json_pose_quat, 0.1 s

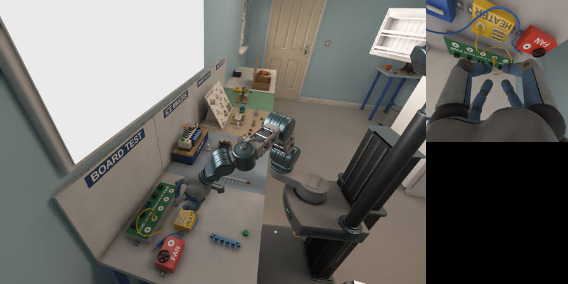R 651 222 187, 58 2 -81, 42 85 33, 35, tips 0 -27 158, 27 0 157, 0 27 158, -26 0 157. Base. Camera 482 713 824, 8 -82 -57, -99 -11 2
{"arm": {"position": [0.651, 0.222, 0.187], "rotation": [0.292, 0.260, 0.915, 0.096], "gripper": 0.035, "thumb": [0.000, -0.027, 0.158], "index": [0.027, 0.000, 0.157], "middle": [0.000, 0.027, 0.158], "ring": [-0.026, 0.000, 0.157]}, "base": [0.000, 0.000, 0.000]}

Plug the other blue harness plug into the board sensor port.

{"arm": {"position": [0.623, 0.234, 0.176], "rotation": [0.332, 0.171, 0.927, 0.023], "gripper": 0.034, "index": [0.027, 0.000, 0.158], "ring": [-0.027, 0.000, 0.158]}}
